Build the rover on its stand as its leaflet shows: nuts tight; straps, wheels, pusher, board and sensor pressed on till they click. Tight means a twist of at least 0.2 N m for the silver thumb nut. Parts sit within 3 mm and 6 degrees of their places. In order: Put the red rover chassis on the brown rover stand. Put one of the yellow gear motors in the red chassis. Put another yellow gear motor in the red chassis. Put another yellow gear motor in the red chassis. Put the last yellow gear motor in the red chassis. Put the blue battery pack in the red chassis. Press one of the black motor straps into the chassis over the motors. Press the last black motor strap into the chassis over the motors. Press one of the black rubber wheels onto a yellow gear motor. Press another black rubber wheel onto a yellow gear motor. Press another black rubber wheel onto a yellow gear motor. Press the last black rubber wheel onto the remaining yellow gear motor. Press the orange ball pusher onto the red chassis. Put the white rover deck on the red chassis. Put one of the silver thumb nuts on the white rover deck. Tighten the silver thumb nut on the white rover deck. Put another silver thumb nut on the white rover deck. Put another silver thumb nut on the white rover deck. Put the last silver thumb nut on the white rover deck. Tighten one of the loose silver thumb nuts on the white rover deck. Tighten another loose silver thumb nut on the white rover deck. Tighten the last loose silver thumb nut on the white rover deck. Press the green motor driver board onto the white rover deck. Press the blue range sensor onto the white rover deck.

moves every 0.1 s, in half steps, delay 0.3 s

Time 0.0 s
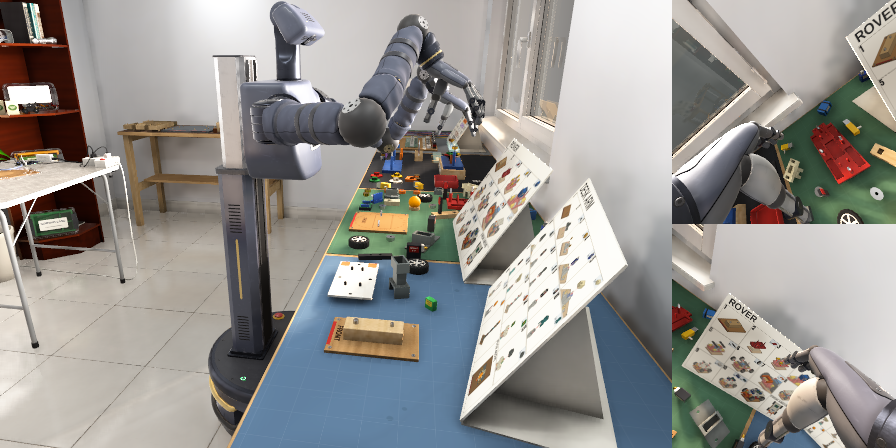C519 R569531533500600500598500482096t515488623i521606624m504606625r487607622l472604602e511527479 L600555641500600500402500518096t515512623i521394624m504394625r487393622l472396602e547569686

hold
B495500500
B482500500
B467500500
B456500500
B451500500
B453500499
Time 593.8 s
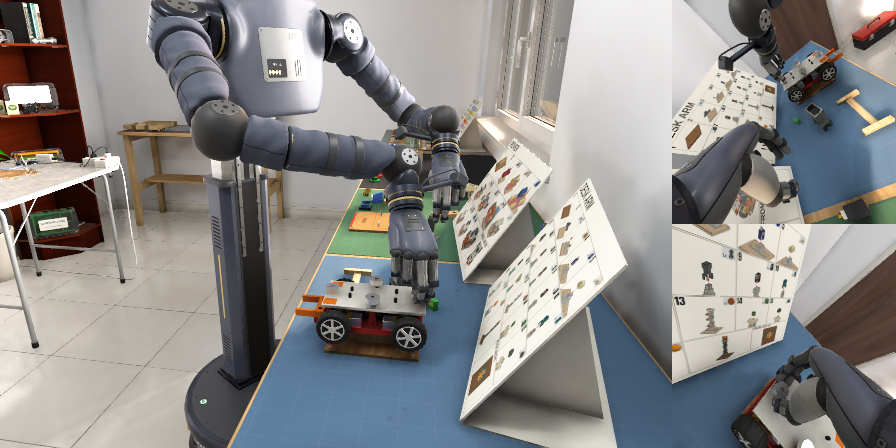C519 R533591425500600500510500401018t515532624i523564625m506565625r490540564l479539558e453525434 L556580498500600500507500600037t514480625i523427625m507427625r490460566l479461559e556539601

R500500500500520500500t504526489m500486495r500500497l500500498
R497498501500518500500t506525490i498487496l500500498
R497500501500518500500t506523491i499489497m500487495r500501497l500501498e516498508
R497500501500518500500t506522492m500487495l500501498
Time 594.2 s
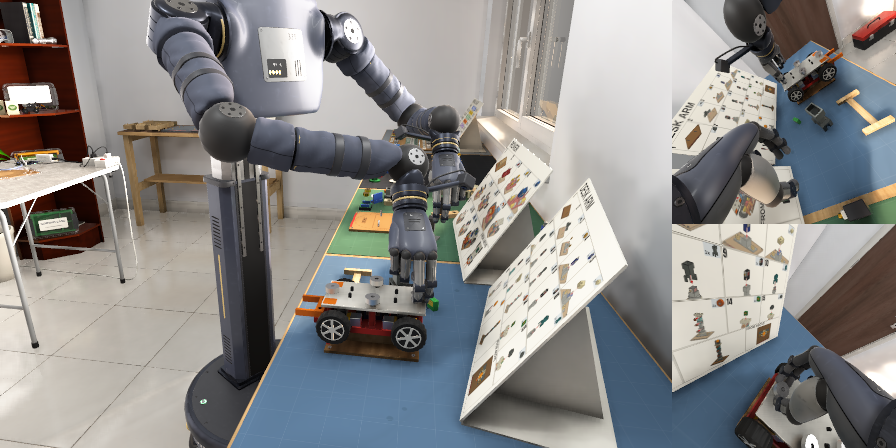C519 R533591425500600500497500400016t513533623i523563625m505565624r490540561l479540555e456526437 L556580498500600500507500600037t514480625i523427625m507427625r490460566l479461559e556539601

R499500502500518500500t507520493i498490497m500488496
R499500502500516500500t507518494i498492497m499489496r500501499l500501499
R500500500500514500500t507517494m499489496l500501499
R499500502502514501500t508516495i498493498m499490496r500501499
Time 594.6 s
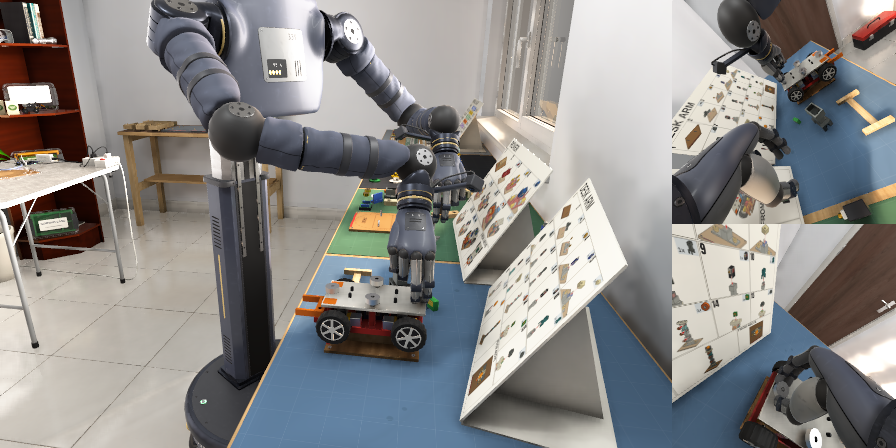C519 R533590425500600500484500401016t512533623i524562625m506565625r490541558l478540552e459526438 L556580498500600500507500600037t514480625i523427625m507427625r490460566l479461559e556539601

R499500502502514501500r500501499
R499500502500514500500t509516495
R497500501500514500500t506515495m499489496r499501499
R496500502500512500500
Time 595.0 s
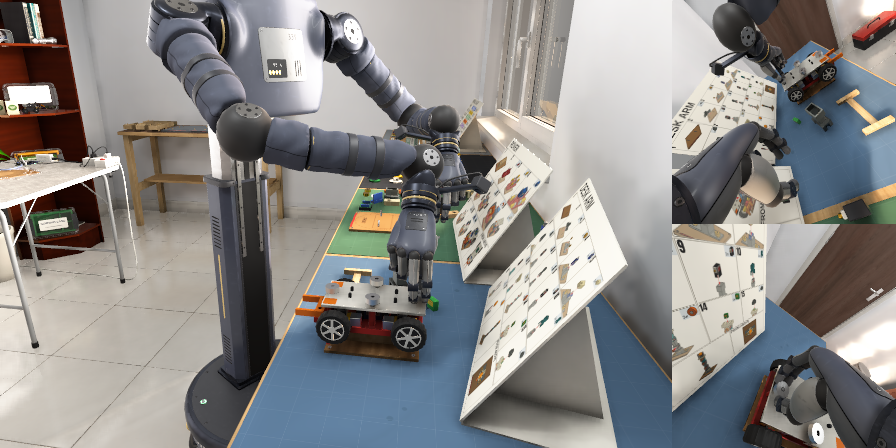C519 R534590425500600500472500404016t512533624i524562625m506566625r490542556l478542551e462526441 L556580498500600500507500600037t514480625i523427625m507427625r490460566l479461559e556539601

R496500502500510500500
hold
hold
hold
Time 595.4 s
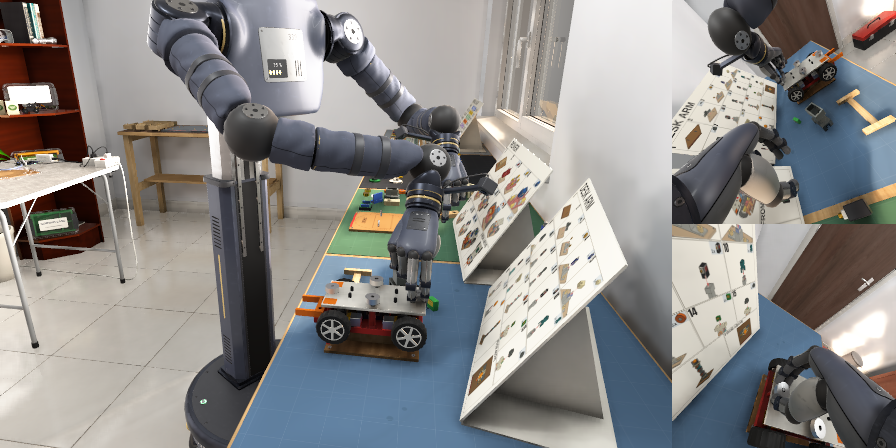C519 R534590425500600500464500407015t517533624i524561625m506566625r490543556l478542551e464526443 L556580498500600500507500600037t514480625i523427625m507427625r490460566l479461559e556539601

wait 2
Rt501508498i499497499m500494498
R494500501500504500500t500501500i500499500m500499500
R494496501500510500500t500498500i500502500m500501500
R496496502502516501500t501498500i500503500m500503500
R497500501500520500500t501497500i500504500m500504500
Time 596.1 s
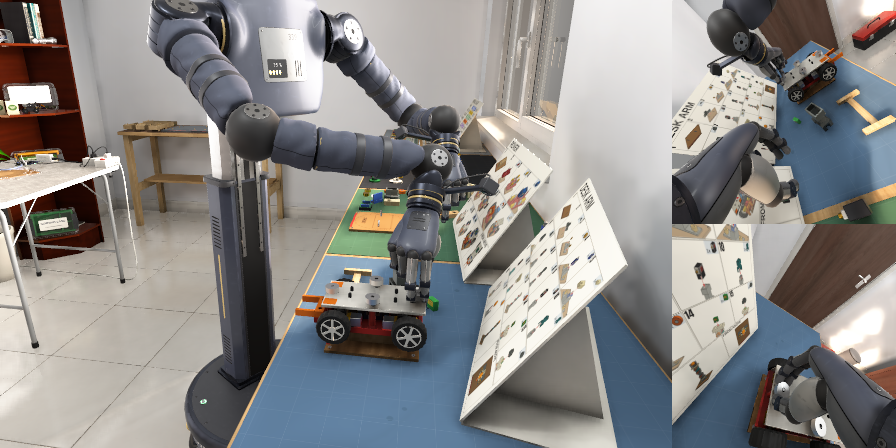C519 R534590425500600500462500408016t516533624i524561625m506567626r490543556l478542551e464526443 L556580498500600500507500600037t514480625i523427625m507427625r490460566l479461559e556539601

R500502500500518500500t500491500i500508500m500507500r500499502l500499501
R500502500500510500500i499508500m500503500r500498506l501497503
Rt499493500l500499504
Rr500499503l501499503
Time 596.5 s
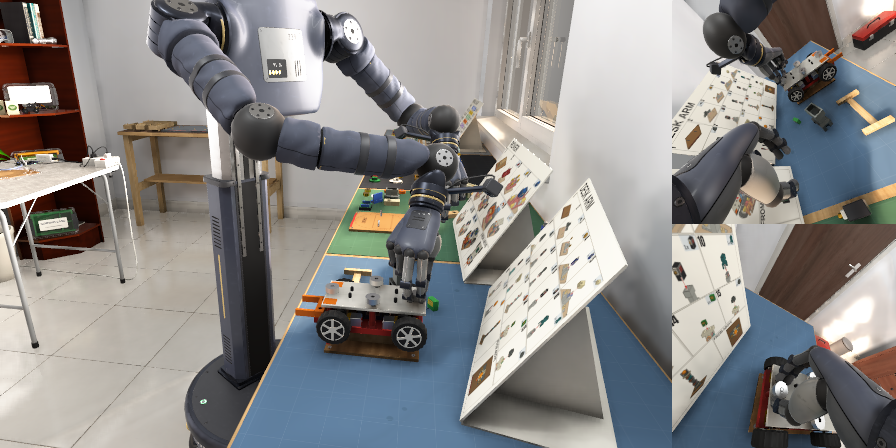C519 R533590425500600500451500413024t516529624i524566625m506571626r490543556l478542551e466527445 L556580498500600500507500600037t514480625i523427625m507427625r490460566l479461559e556539601

Rr500500505l500501504
hold
Rl500500503
hold
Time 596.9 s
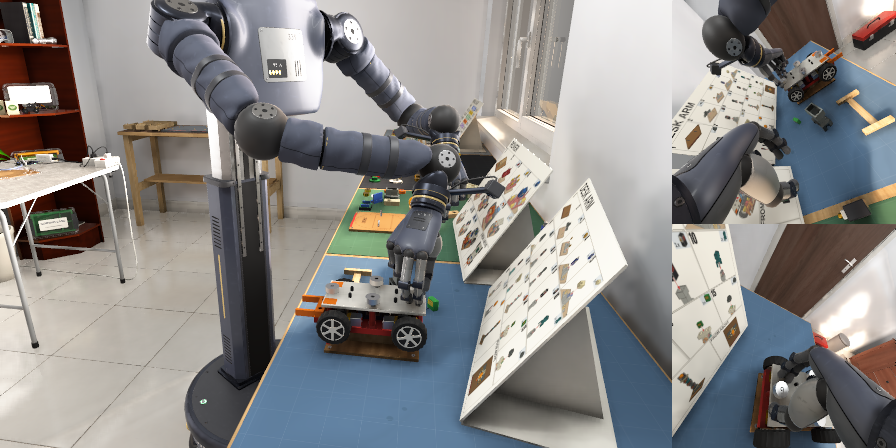C519 R533590425500600500449501414037t515521624i523573625m506573626r490540562l478540556e467527446 L556580498500600500507500600037t514480625i523427625m507427625r490460566l479461559e556539601

Rr500500501
Rl501500501
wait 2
Rt500508500i500492500m500491499l500499501
R500500500499500502500t500512500i500489500m500488499
Rt500508500i500492500m500495500
R500500500500498500500t500506498i500499499m500498498r500500499l501500499
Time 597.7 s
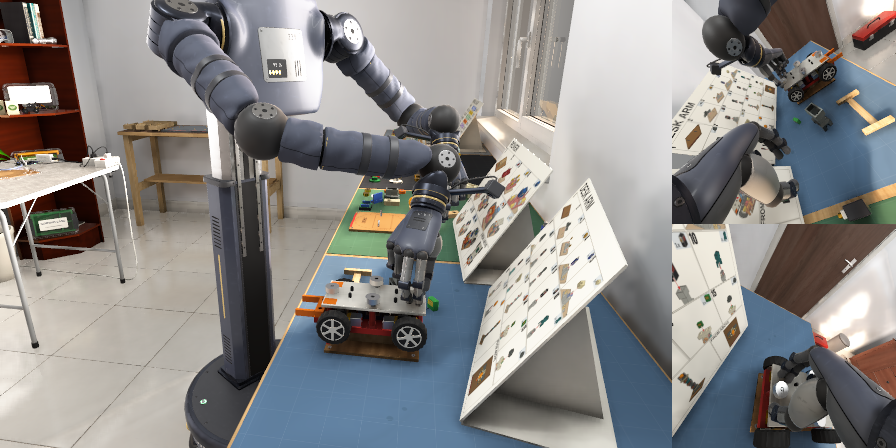C519 R534590425500600500449501414037t515521624i523573625m506573626r490541566l479540559e467527446 L556580498500600500507500600037t514480625i523427625m507427625r490460566l479461559e556539601

R499500502500492500500t501514495i499496498m500493497r500500497l501500497
R499500502500486500500t502517494i499493498m500491496
R500498500500470500500t502518494i499490497m500488496r500500497l501500497
R498498499500450500500t501518494i499490497r500500497l501501497e462492463
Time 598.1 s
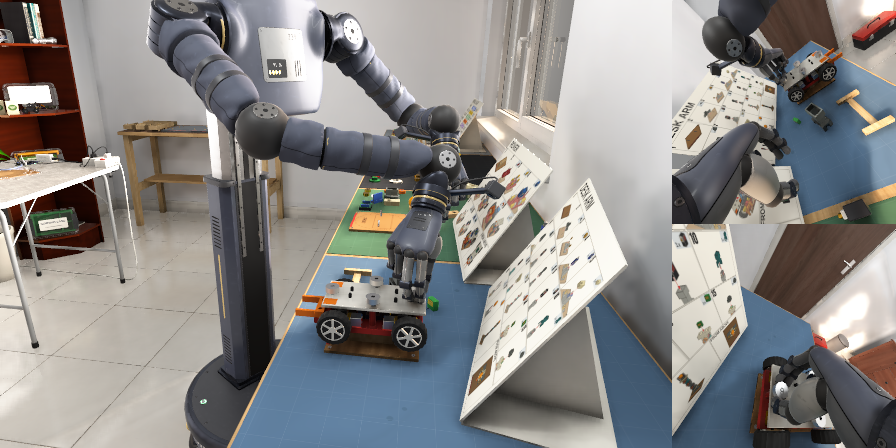C519 R534590425500600500449500414020t515530624i524565625m506566625r490540566l479539560e467527446 L556580498500600500507500600037t514480625i523427625m507427625r490460566l479461559e556539601

R498498499501430498500t500519494
R500498500501416498500t499523492i498489497m499489496r500500497l500500498
R500498500500410500500t497525490i498487496m499489495r500501497l500500498e431480448
R498498499500416500500t495526489m500487494l500500498
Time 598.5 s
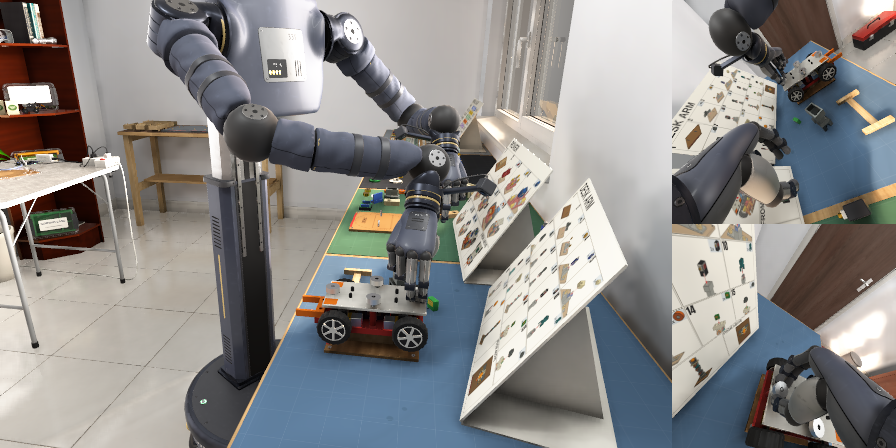C519 R533591425499600500477500403016t519532623i524564624m506563624r490540562l479539555e459526438 L556580498500600500507500600037t514480625i523427625m507427625r490460566l479461559e556539601

R497498501500448500500t492523490m500488495r500501497l500501498
Rt491521491i499489496m501489495
R498500499501496498500t490520492i499490497m500489496r500501498l500501499
Rt489518493i499491497m501490496l500501499
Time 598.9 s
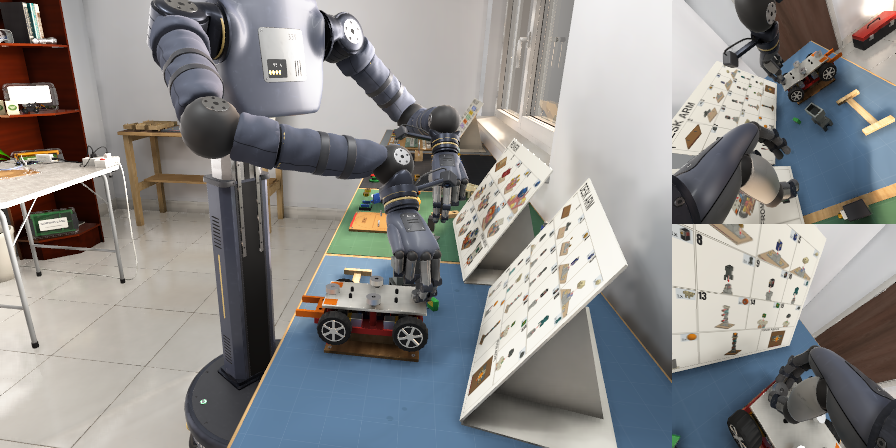C519 R533590425500600500533500406013t523534623i523562624m505562624r490541559l479540553e448523431 L556580498500600500507500600037t514480625i523427625m507427625r490460566l479461559e556539601

R498498499500500500500t490518493i499493498m500490496r500501499
Rt491517493i499494498m500490496r500501499
Rt493515494i499495498
hold
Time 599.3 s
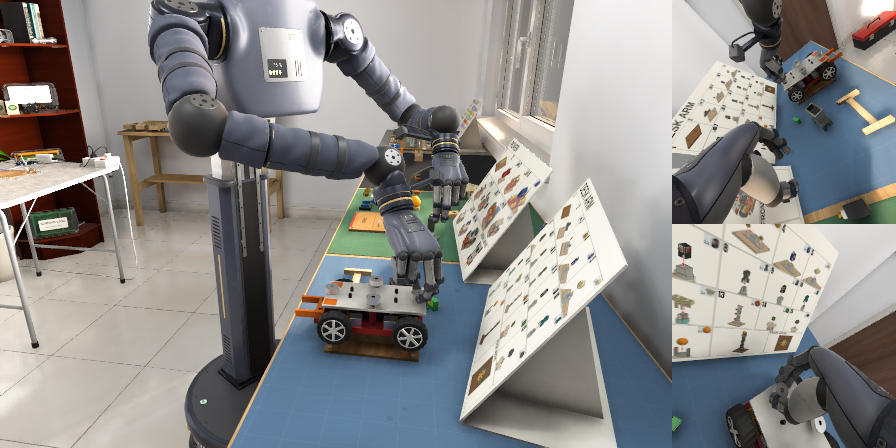C519 R533590425500600500541500409014t520533624i524562624m506563625r490542557l478541551e446522430 L556580498500600500507500600037t514480625i523427625m507427625r490460566l479461559e556539601

hold
Rt496517494m500488495
Rt497519493i499494498m500487494
Rt497520492
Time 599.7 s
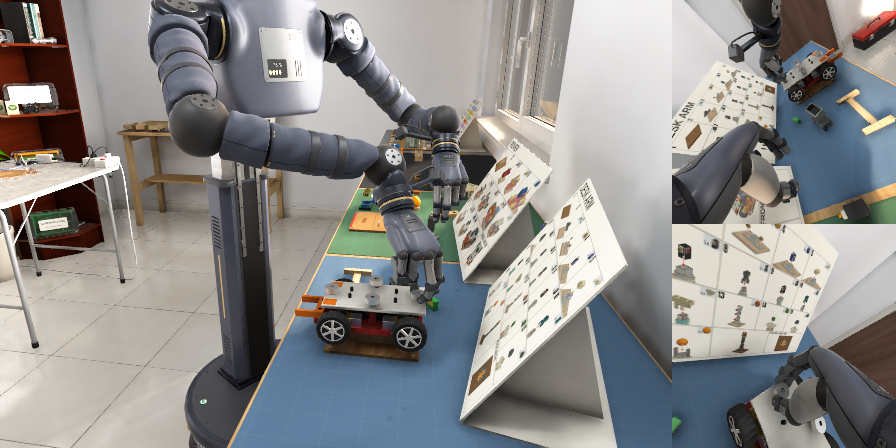C519 R533590425500600500541500409016t515532623i524561624m506565625r490543556l478541551e446522430 L556580498500600500507500600037t514480625i523427625m507427625r490460566l479461559e556539601

hold
Rm499486494
Rt497521492i498493498
Rt497520492
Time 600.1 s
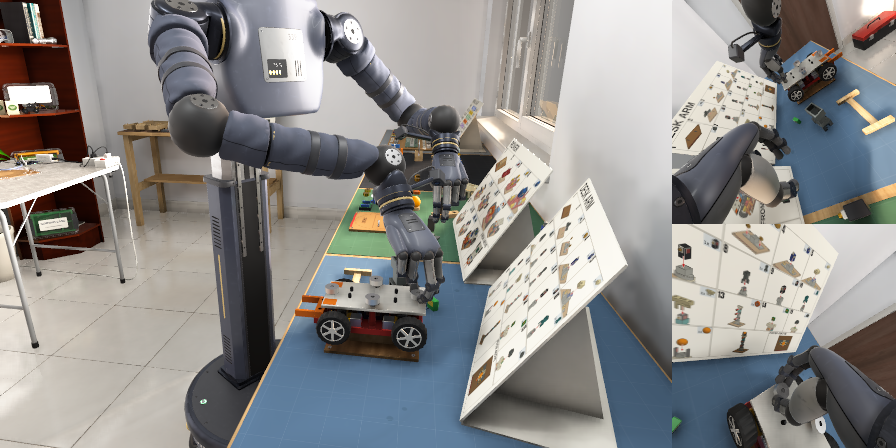C519 R533590425500600500541500409016t515532623i524561624m507565625r490543556l478541551e446522430 L556580498500600500507500600037t514480625i523427625m507427625r490460566l479461559e556539601

R497500498t498510497i499497499m500493498
R497500498500498500500t500499500i501500500m501500500
R497500498500494500500t500498500i501502500m500502500
R497496498502488501500t500498500i500503500m500503500
R497496498502474501500t499497500i500504500m500504500
R498496499500460500500t499492500i500508500m500506500r500499502l500499501e474480482
R498500499500460500500t499491501i500508501r500499504l500499503
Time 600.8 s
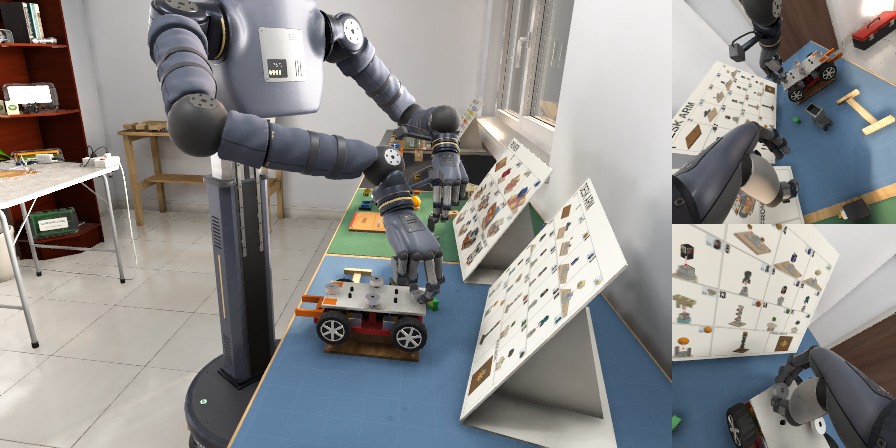C519 R533590425500600500543499410019t516530624i524563624m507566625r490543556l478541551e445522429 L556580498500600500507500600037t514480625i523427625m507427625r490460566l479461559e556539601

R498504499500468500500t499494501i500505501r500497505l501497504
R500504500501480498500r500499506l501499505
hold
Rr500501503l500500502
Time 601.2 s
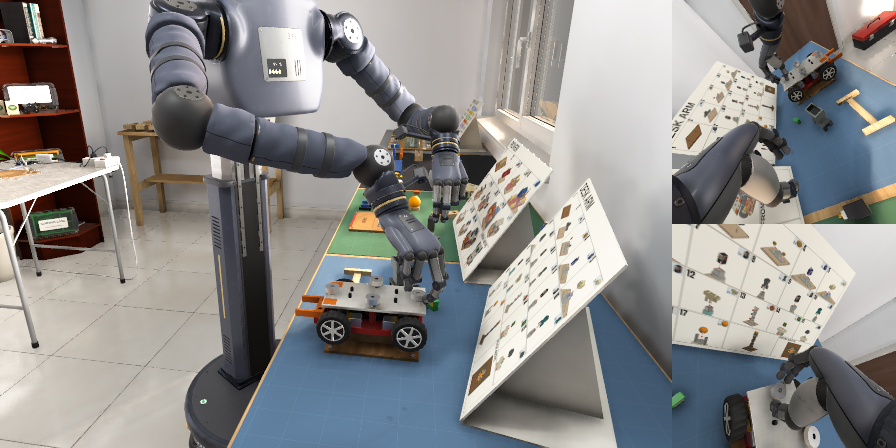C519 R533590424499600500564500423033t515523624i524571625m507572625r490542558l478540552e441519426 L556580498500600500507500600037t514480625i523427625m507427625r490460566l479461559e556539601

Rr500500502l500500502
Ri499501500r500500502
Rl500500502
hold
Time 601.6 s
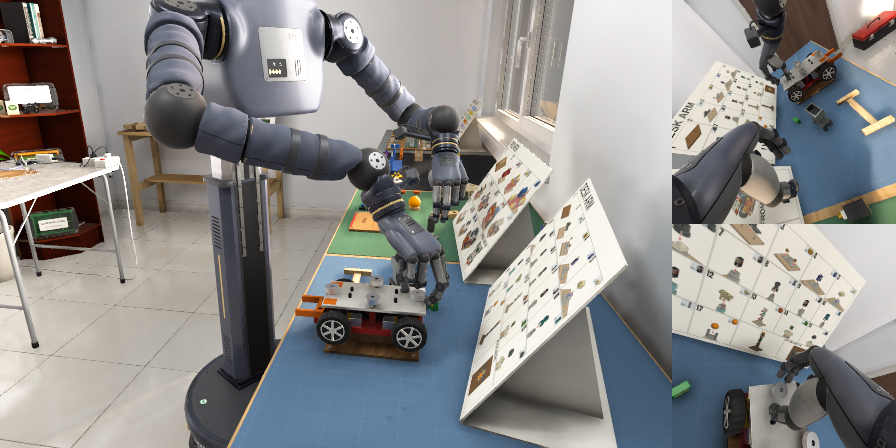C519 R533590425500600500570500429037t515521625i524572625m507573625r490541565l479539558e439518425 L556580498500600500507500600037t514480625i523427625m507427625r490460566l479461559e556539601

hold
Rt500506500i500495500m499495500
Rt500512500i500488500m499488500
R500500500499502502500t500506500i500494500m500494500
Rt501510498i500496499m500496499r500500499l501500499
R502500501500506500500t502520493i499492497m500492496r500500497l501500497
R500500500500514500500t503528489i498487496m499487495
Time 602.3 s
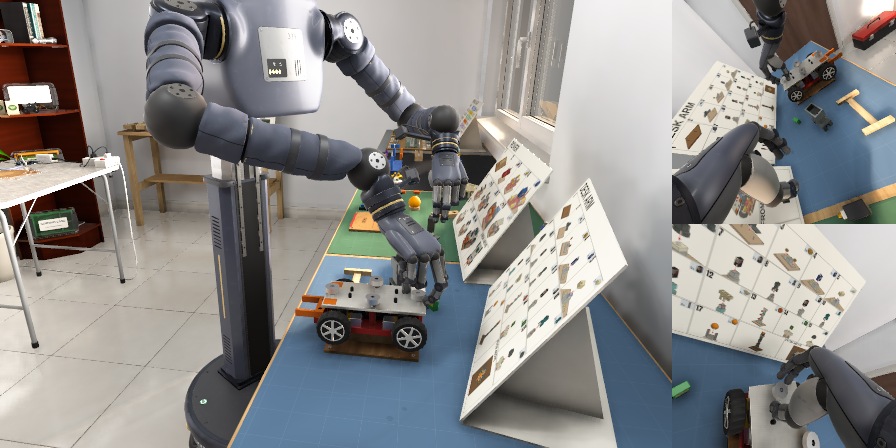C519 R533590424500600500570500429027t515526625i523568626m506568625r490541566l478539559e439518425 L556580498500600500507500600037t514480625i523427625m507427625r490460566l479461559e556539601

R502498501500532500500t503529488i498486495m499486494r500500497l501500497
R503498499498548499500r500500497l501501498e532514517
R502498501498558499500t505527489l500501498
R500498500500560500500t506525490i498488497m500487495r500500497l500500498
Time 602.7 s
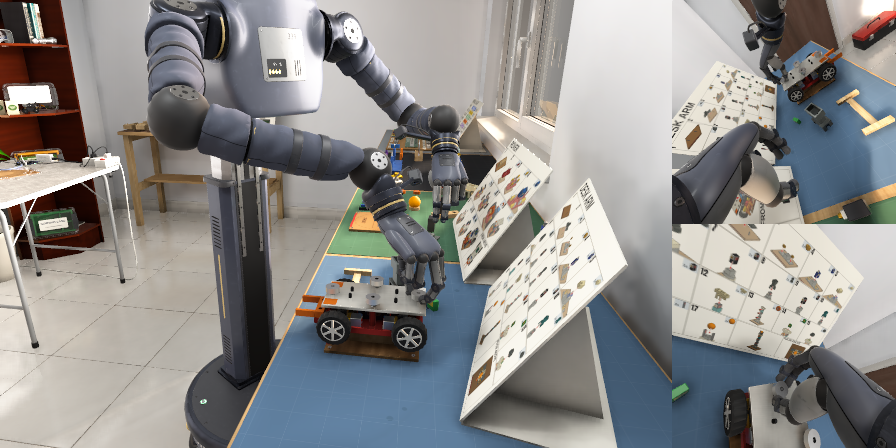C519 R533591425499600500563500423016t514533624i523564625m506564625r490541563l479539557e442520427 L556580498500600500507500600037t514480625i523427625m507427625r490460566l479461559e556539601

R500498500500556500500t507524491i498489497m500488495l500500498
R500498500499548502500t507522492i499490497r499500497l500501498e539508524
R500500500499538502500t507520493i499491497m500489496l500501498
R500498500500530500500t507519494i499492497m500490496r500501498
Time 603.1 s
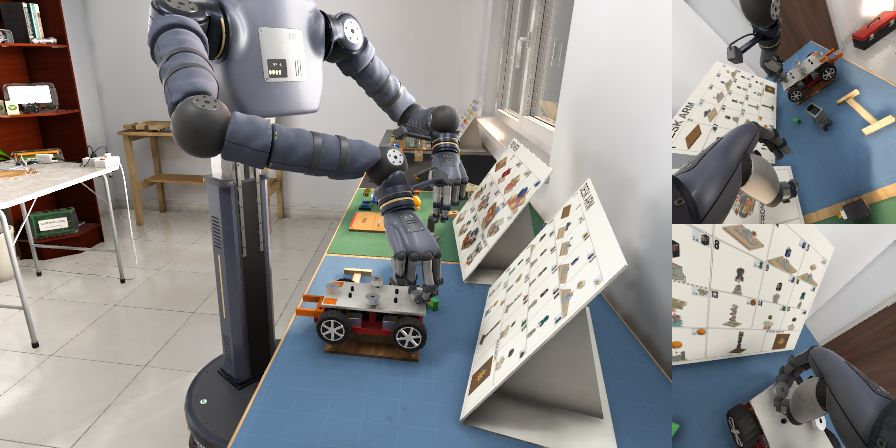C519 R533590425500600500531500405016t512533624i523563624m505564625r491541560l479540554e448523431 L556580498500600500507500600037t514480625i523427625m507427625r490460566l479461559e556539601

R500498500500524500500t507517494l500501499
R499500502500520500500t508516495i498494498m500491496r500501499
R499498502500520500500r499501499l500501499
R500498500500520500500r499501499
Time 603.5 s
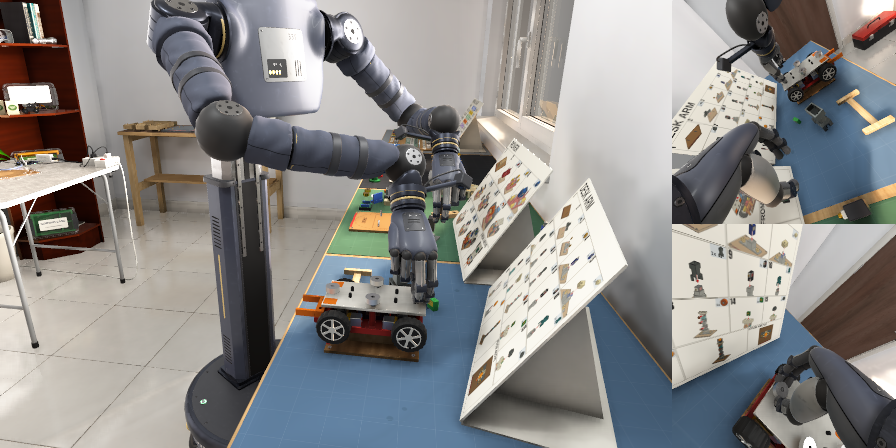C519 R533590425500600500501500400016t512532624i524562625m506564625r490541557l479540552e455525436 L556580498500600500507500600037t514480625i523427625m507427625r490460566l479461559e556539601

R500500500500518500500t509517495i498493498m499490496r500501499
R499498502500516500500
R499498502500516500500
R500500500500516500500
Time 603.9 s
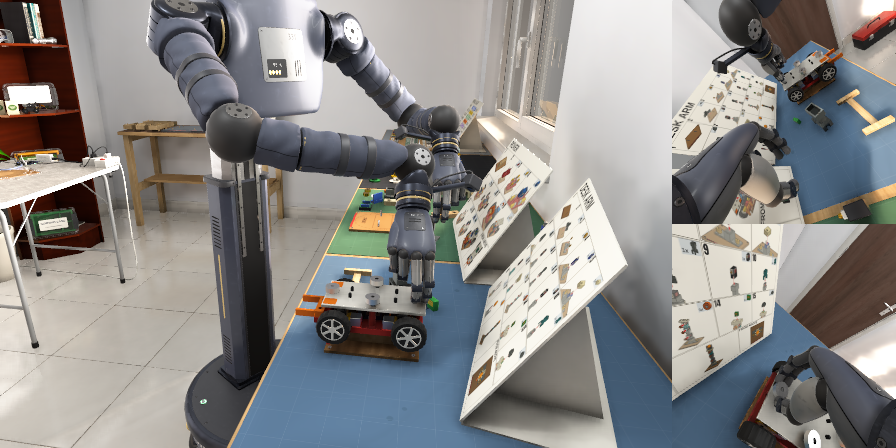C519 R533590425500600500486500401017t512532624i524563625m507565625r490542556l478542551e458526438 L556580498500600500507500600037t514480625i523427625m507427625r490460566l479461559e556539601

R500500500499514502500
R499498502500514500500t510517495
R499498502500514500500
R497500501502514501500
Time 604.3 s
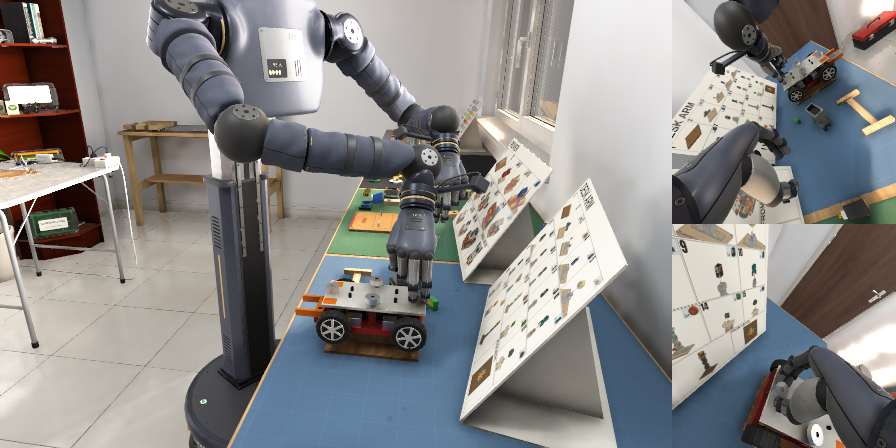C519 R533590424500600500474500404017t512532624i524563625m506565625r490543556l478542551e461527441 L556580498500600500507500600037t514480625i523427625m507427625r490460566l479461559e556539601

R497500501500512500500t503515495
R496500502500510500500
R496500502
hold
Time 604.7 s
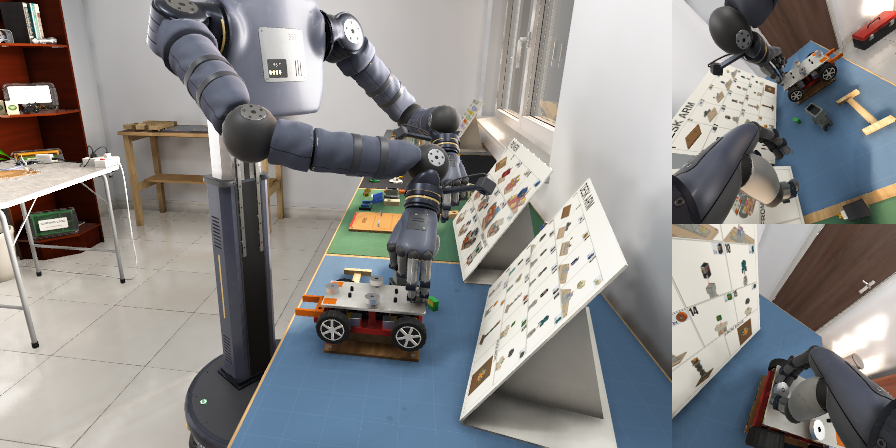C519 R534590424500600500466500406016t518533624i524562625m506566625r490543556l478542551e463527442 L556580498500600500507500600037t514480625i523427625m507427625r490460566l479461559e556539601

Rt503514495i499495498
hold
hold
Rt502516494i498494498m499488495
Rt502517494m499487495
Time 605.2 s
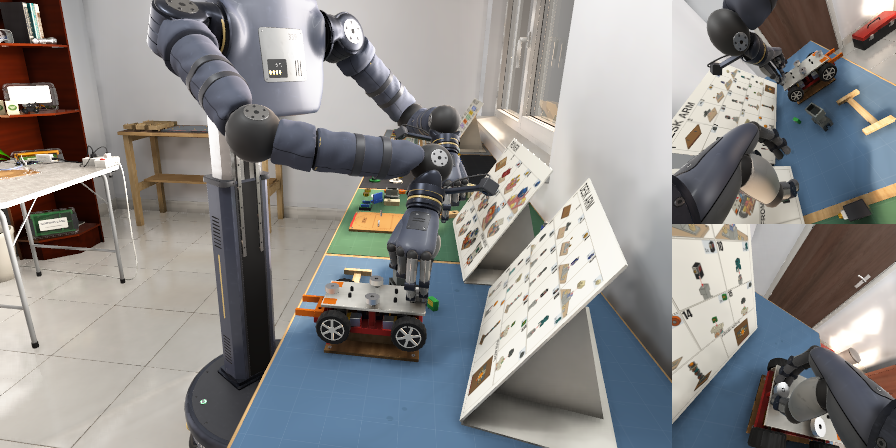C519 R534590424500600500462500408016t517533624i524562624m506566625r490543556l478542551e464527443 L556580498500600500507500600037t514480625i523427625m507427625r490460566l479461559e556539601

Rt502518494i498493498
Rt503519493
Rm500486494
hold
Rt502514495i499495498m500490496
Rt501505499i500498500m500496499
Rt500499500i500501500m499501500
Rt500498500i500502500m499502500
Rt500497500i499503500m499503500
Rt500497500i499504500m500504500
Rt499491500i500508500m501505500r500500503l500498504
Rt499493500i500508500m501503500r500499504l500499503
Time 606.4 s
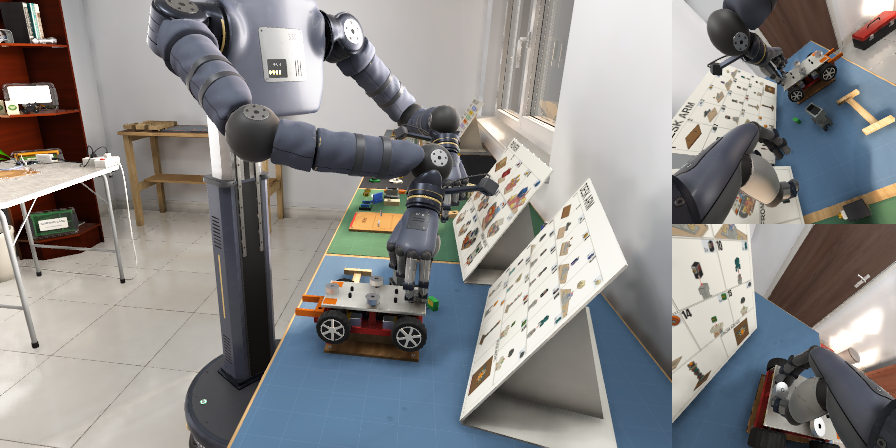C519 R534590425500600500462500408021t516530624i524564625m505567625r490543556l478542551e464527443 L556580498500600500507500600037t514480625i523427625m507427625r490460566l479461559e556539601

Ri501504500r500498507l501498506
Rt500498500r500499504l501499503
Rr500500504l500500502
Rr500500502l500500502
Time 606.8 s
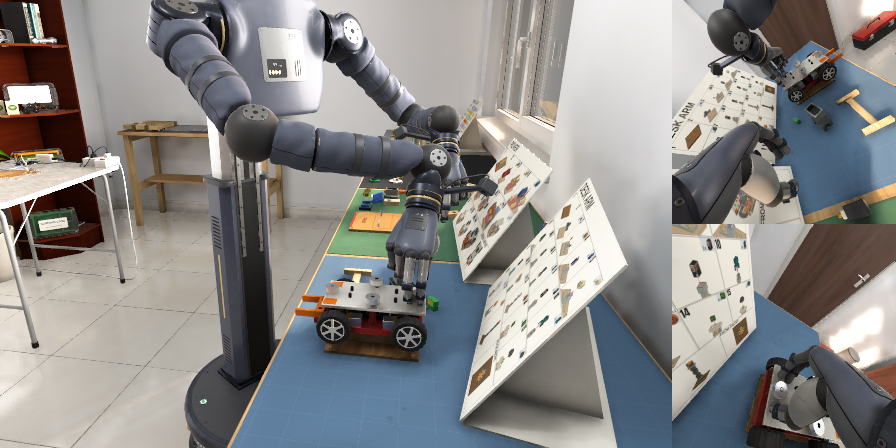C519 R533590425500600500461500408035t515523624i523572625m506572625r490542559l478540554e464527443 L556580498500600500507500600037t514480625i523427625m507427625r490460566l479461559e556539601

Rr500500502
Rr500500502l501499502
hold
Rr500499501l500500501
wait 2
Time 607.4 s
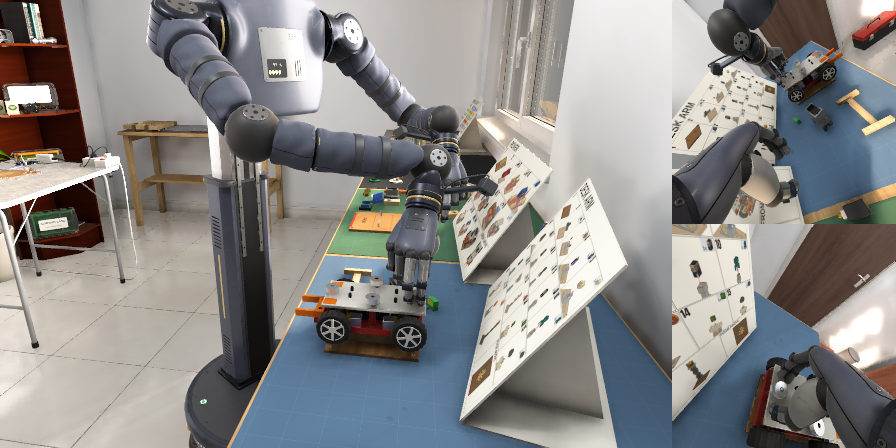C519 R533590425500600500462500408036t515522624i524572625m506572625r490541565l479539559e464527443 L556580498500600500507500600037t514480625i523427625m507427625r490460566l479461559e556539601

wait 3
Rt500499500i500501500
R500500500500498500500
R500498500500490500500e495492490
R500496500500478500500
R499496497500450500500
R498498499500426500500
R496500500500438500500
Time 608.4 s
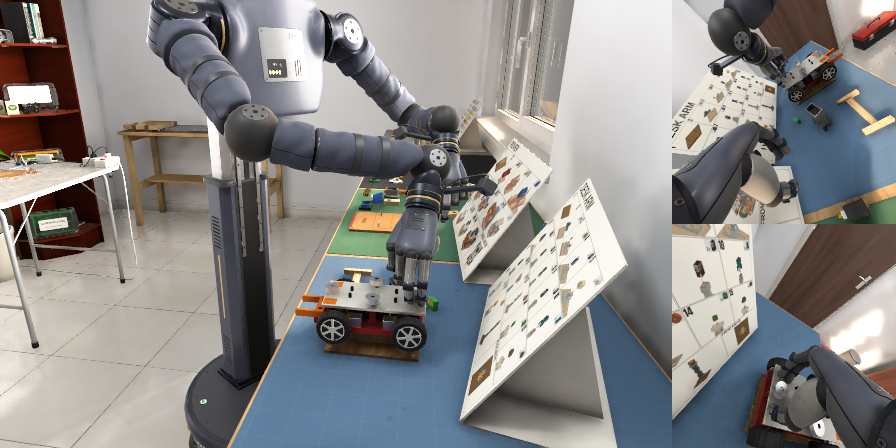C519 R533590425500600500465500406037t515521624i524573625m506572625r490540566l478539559e463526442 L556580498500600500507500600037t514480625i523427625m507427625r490460566l479461559e556539601

R497504501500464500500
R502502501500484500500e488492488
hold
hold
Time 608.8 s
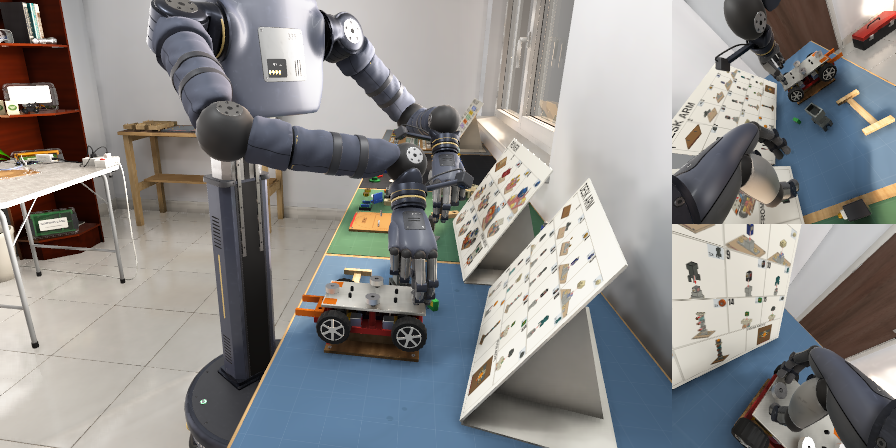C519 R533590424499600500506500400037t515521624i524573625m506572625r490540566l478539559e454525435 L556580498500600500507500600037t514480625i523427625m507427625r490460566l479461559e556539601

hold
hold
hold
hold
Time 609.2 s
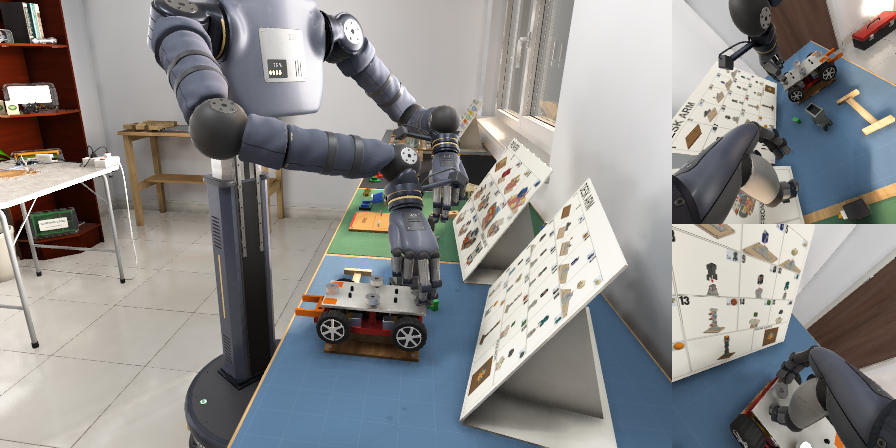C519 R533590425499600500514500401037t515521624i524573625m506572625r490540566l478539559e452524433 L556580498500600500507500600037t514480625i523427625m507427625r490460566l479461559e556540601

hold
hold
Rt500504500i500497500m500496500
Rt500512500i500489500m500489500
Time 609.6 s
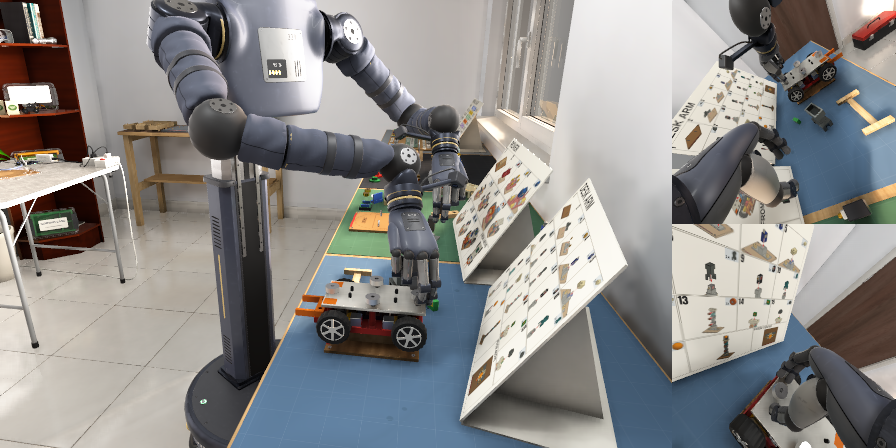C519 R533590425499600500513500401037t515521624i524573625m506572625r490540566l478539559e452524433 L556580498500600500507500600037t514480625i523427625m507427625r490460566l479461559e556539601

R500500500500502500500
Rt500504500i500496500m500495500
Rt500499500i500498500
R499500502500502500500t501511497i499496499m500493497r500500499l501500499
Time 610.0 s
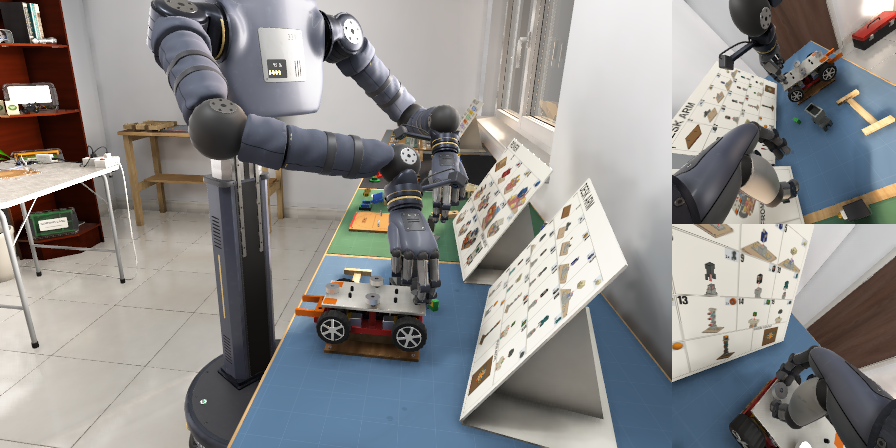C519 R533590424499600500513500401020t515529624i524565625m506564626r490540566l478539559e452524434 L556580498500600500507500600037t514480625i523427625m507427625r490460566l479461559e556539601

R499500502500508500500t502522493i498490497m500488495r500500497l501500497
R500500500500512500500t502520493m500490495
R500500500500514500500t502518494m499489496r500500497l501500497
R500500500500516500500t502516495m499490496r500500497l501500498
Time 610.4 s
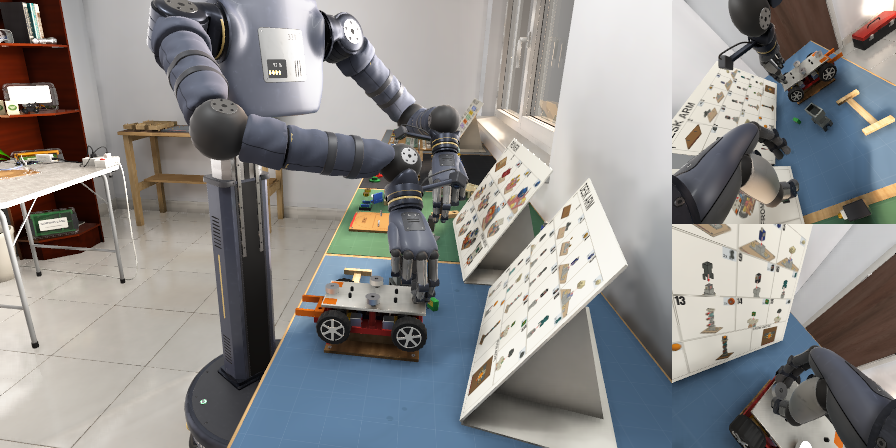C519 R533590425499600500511500401018t515530624i524563625m506563625r490540565l479539559e453524434 L556580498500600500507500600037t514480625i523427625m507427625r490460566l479461559e556540601

R500500500500512500500i499492498l500500498
Rt503517495m500489496r500500497l500500498
Rt504519494i499491498l500500498
Rt504520493i498491497m500488495r500501497l500501498
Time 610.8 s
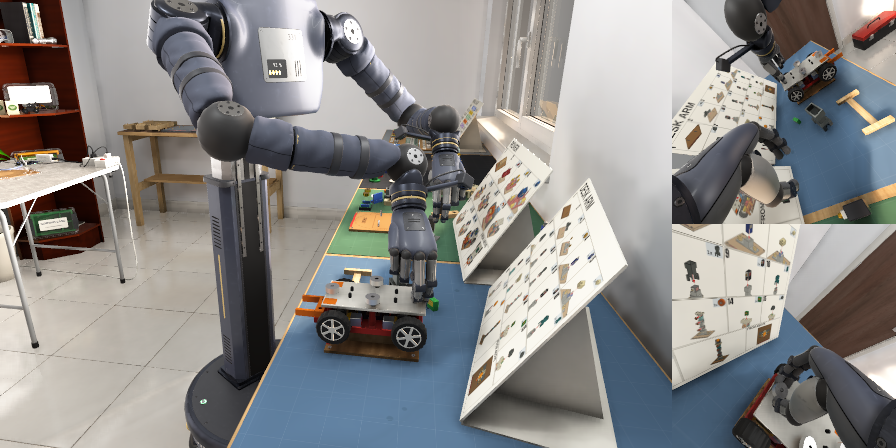C519 R533590425499600500500500400016t514531624i524562625m506563625r490540561l479539555e455525436 L556580498500600500507500600037t514480625i523427625m507427625r490460566l479461559e556540601

Rt504518494i498492497m499489495
Rt504517495m499489496l500501499
Rt504516495i499493498m499490496r499501499l500501499
hold
Rl500501499
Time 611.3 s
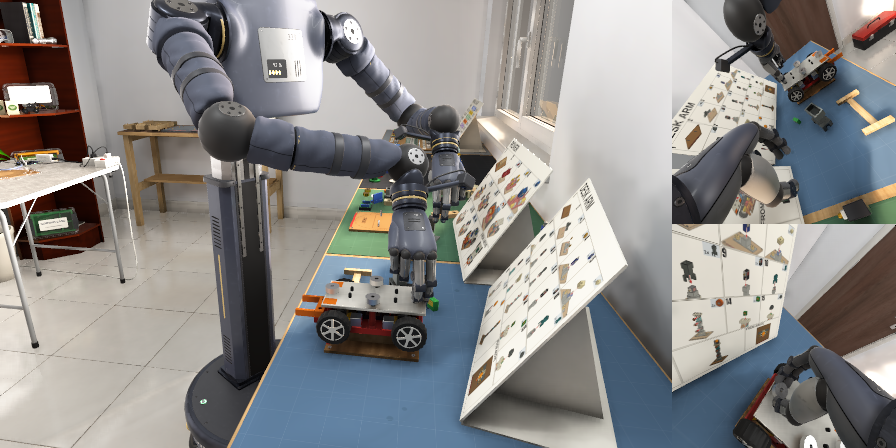C519 R533590425499600500499500400016t514531624i524562625m506563625r490541557l478541552e455525436 L556580498500600500507500600037t514480625i523427625m507427625r490460566l479461559e556540601

Rr500501499l500501499
hold
Rt504515496r500502499
R500500500500504500500i498494498
R500500500500508500500
R500500500500510500500m500491497
R500500500500510500500
hold
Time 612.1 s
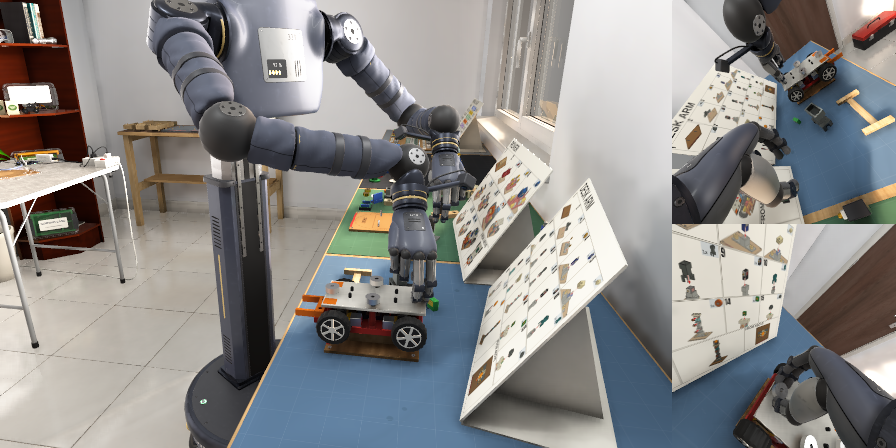C519 R533590425499600500498500400017t514531624i524562625m506563625r490543556l478542551e455525436 L556580498500600500507500600037t514480625i523427625m507427625r490460566l479461559e556540601

Rt505514496
hold
Rt506513496i499495498
hold
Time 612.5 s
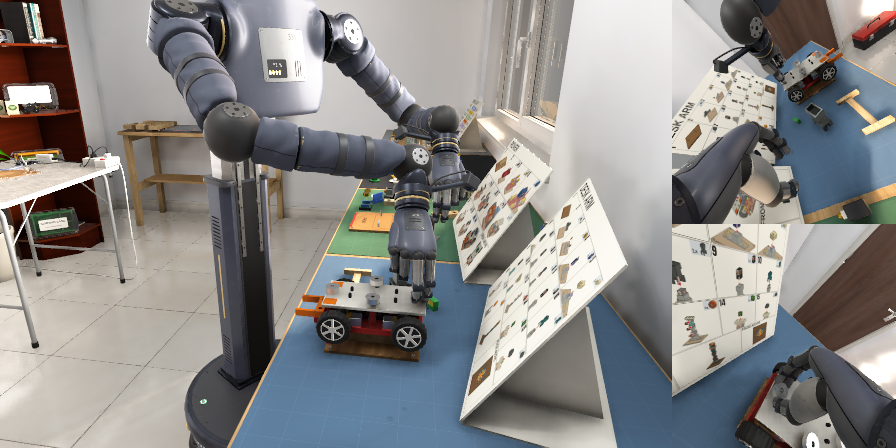C519 R533590424500600500493500400017t513531624i524562625m506563626r490543556l478542551e457526437 L556580498500600500507500600037t514480625i523427625m507427625r490460566l479461559e556540601

Rm500491496
Rt506514495i499494498
Rt506516495i499493498m500490496
Rt506517495
Rt506519494i498492498m499489495
Rm499488495
hold
R499500502500504500500m500489495
R499500502500508500500
R500500500500510500500
R500500500500510500500t506517495m499489496
hold
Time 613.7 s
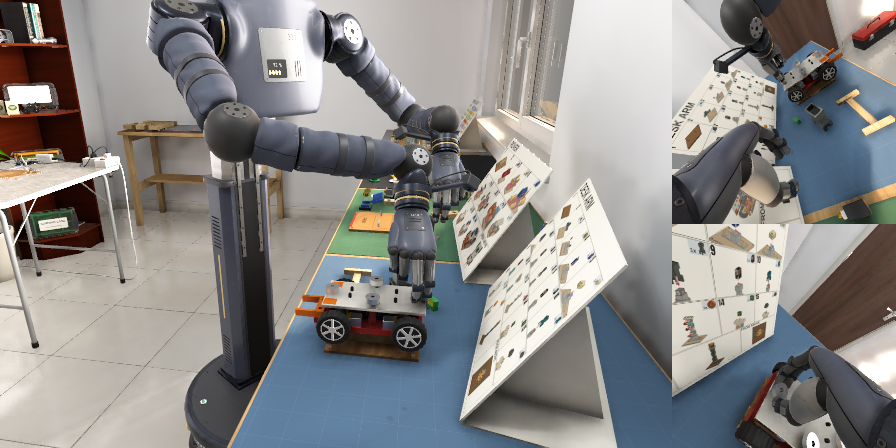C519 R533590424500600500491500400017t514531624i523562625m506563625r490543556l478542551e457526437 L556580498500600500507500600037t514480625i523427625m507427625r490460566l479461559e556540601

Rt507517495i499493498
R499500502500502500500
hold
Rt507516495i499494498m499490496
hold
Rt508515496
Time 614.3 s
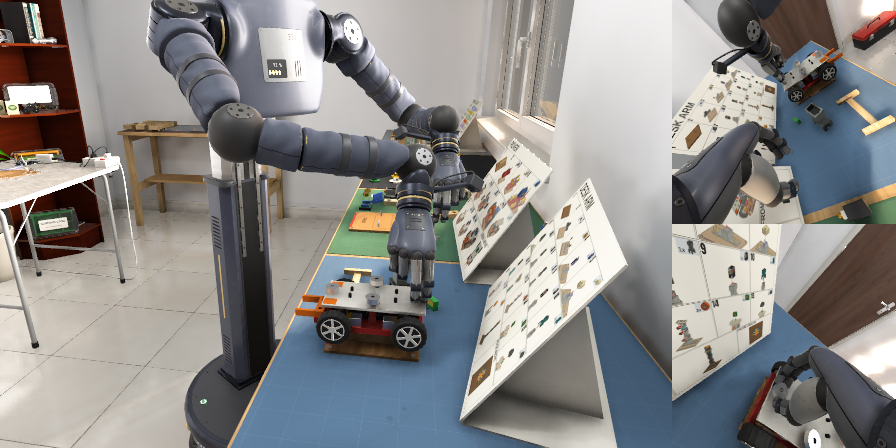C519 R533590425500600500486500401017t514531624i524562625m506563626r490543556l478542551e458526438 L556580498500600500507500600037t514480625i523427625m507427625r490460566l479461559e556540601

Ri498494498m500490496
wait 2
R500500500500504500500
R500500500500508500500
R500500500500508500500
R500500500500506500500
hold
R500500500501504498500
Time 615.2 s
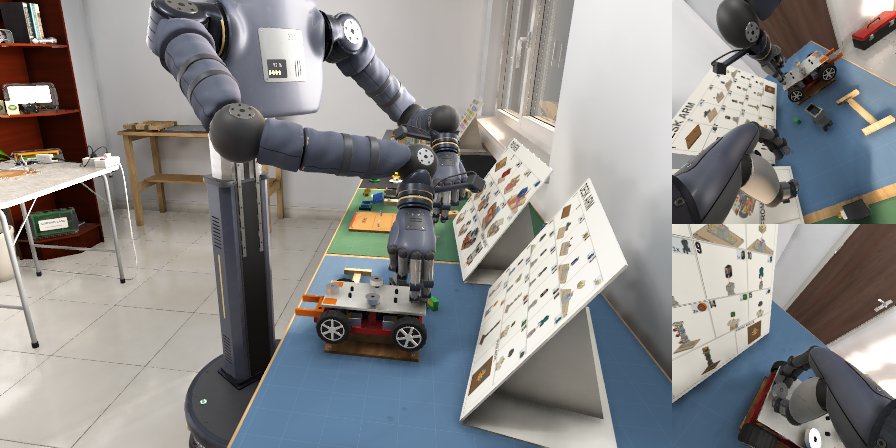C519 R533590424499600500483500401017t514531624i524562625m506563626r490543556l478542551e459526439 L556580498500600500507500600037t514480625i523427625m507427625r490460566l479461559e556540601

Rt504514496
Rt500512496
Ri499496499
Rt499512496
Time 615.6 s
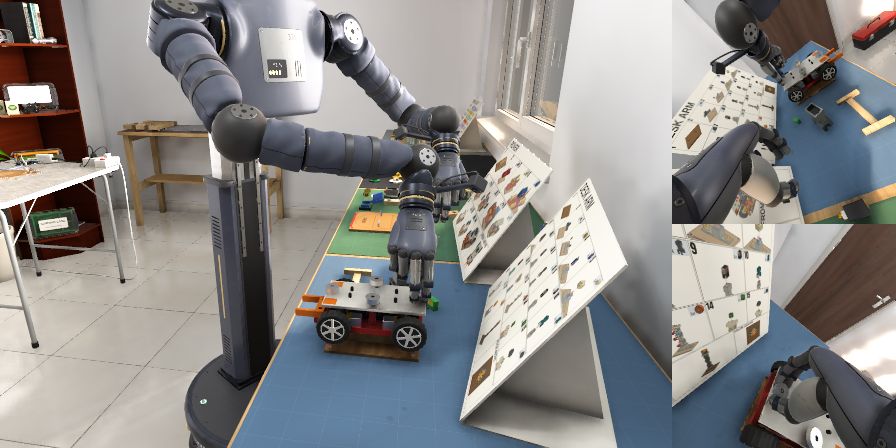C519 R534590424500600500480500402015t519532624i523561625m506563626r490543556l478542551e459526439 L556580498500600500507500600037t514480625i523427625m507427625r490460566l479461559e556540601

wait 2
R499500502500498500500t500506498i500498499m500495498
Rt501500500i501500500m500499500
R497498501500492500500t500499500i500502500m500501500
R497496501500482500500t500497500i499503500m500503500
R497496501500470500500t500496500i499504500m500504500e480488479
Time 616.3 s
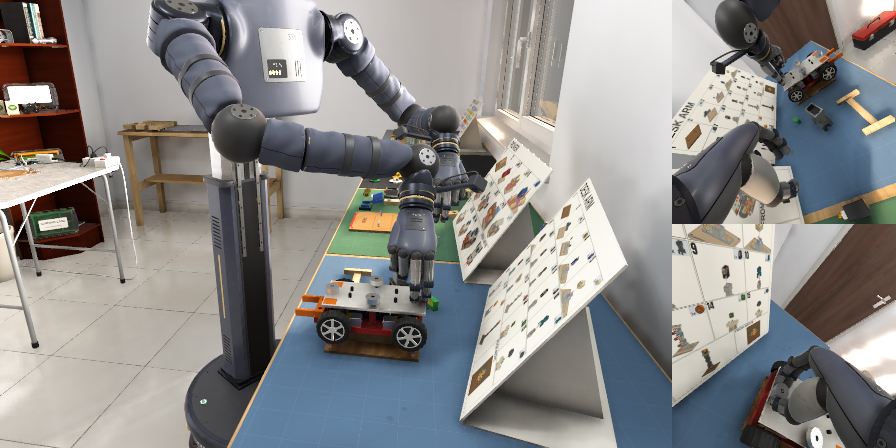C519 R534590424500600500481500402017t518531624i524561625m506564626r490543556l478542551e459526439 L556580498500600500507500600037t514480625i523427625m507427625r490460566l479461559e556539601

R498498499500464500500t499492500i500508500m500508499r500499502l500499501
R500500500500466500500t498493500i500508500r500500504l501497503
R500504500500474500500t497495500r500499505l500499504
R500502500500486500500r500497505l500499503
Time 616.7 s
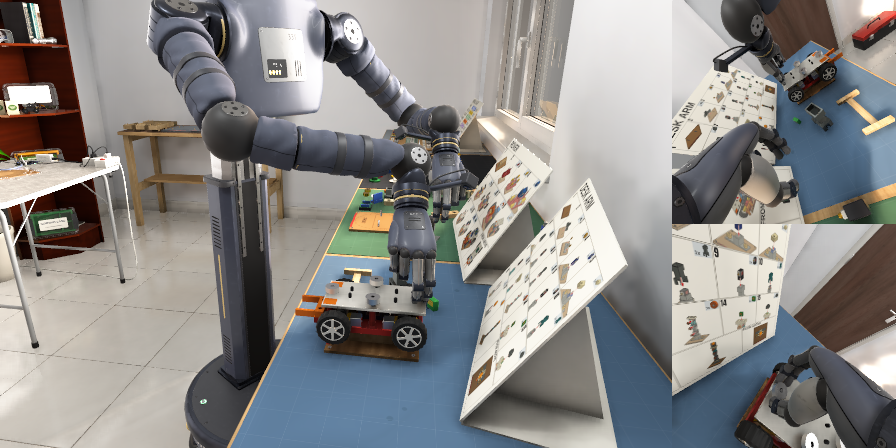C519 R533590425500600500498500400024t518527624i523565625m506568626r490543556l478542551e456525437 L556580498500600500507500600037t514480625i523427625m507427625r490460566l479461559e556539601

Rr500497504l501500505
Rr500498503
Rr500500502l501500504
Rr500500502l500500502
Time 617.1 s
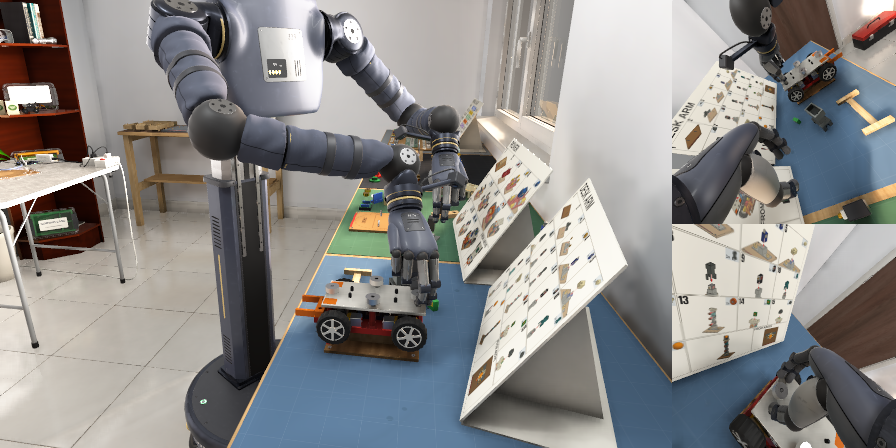C519 R533590425500600500514500401037t516521624i523573625m506573625r490540563l478540556e452524434 L556580498500600500507500600037t514480625i523427625m507427625r490460566l479461559e556539601

hold
Rr500500501
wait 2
Rt500508500i500493500m500492500
R500500500500502500500t500512500i500489500m500488500
Ri500489500
Rt500507498i500497499m500497499r500501500l500500499
